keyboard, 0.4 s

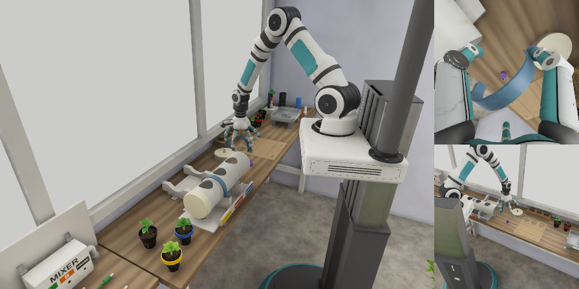R 103 634 1302, 0 100 1, 51 -1 86, 158, tips 0 -73 147, 66 -18 148, 69 95 129, -70 94 130, -64 -17 148. Base. Camera 785, -1 44 90, 100 3 0

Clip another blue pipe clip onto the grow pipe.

> a18 r70 s54
